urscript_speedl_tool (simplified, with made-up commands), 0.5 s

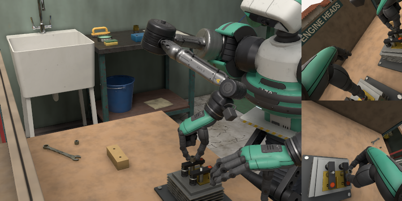R 107 527 866, 1 100 -1, -100 1 8, 4, tips 15 32 124, 16 57 125, 7 45 63, -10 43 56, -22 42 50. L 188 476 653, -35 94 5, 91 35 -22, 96, tips 15 12 123, 21 -106 124, 4 -106 125, -13 -107 122, -28 -104 102. Base. Camera 1441, -1 38 92, 100 2 0

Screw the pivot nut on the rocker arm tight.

right: speedl(in_tool([-0.001, 0.000, -0.003, -0.01, 0.02, 1.02]), a=5)
right: rq_move(239)
right: set_thumb([-0.004, -0.026, 0.007])
right: set_index([-0.004, 0.029, 0.010])
right: set_middle([0.000, 0.000, 0.000])
right: set_ring([0.000, 0.000, 0.000])
right: set_little([0.000, 0.000, 0.000])
left: speedl(in_tool([0.000, 0.000, 0.000, 0.00, 0.00, 0.00]), a=5)
left: rq_move(0)
left: set_thumb([0.000, 0.000, 0.000])
left: set_index([0.000, 0.000, 0.000])
left: set_middle([0.000, 0.000, 0.000])
left: set_ring([0.000, 0.000, 0.000])
left: set_little([0.000, 0.000, 0.000])
set_base([0.000, 0.000, 0.000])
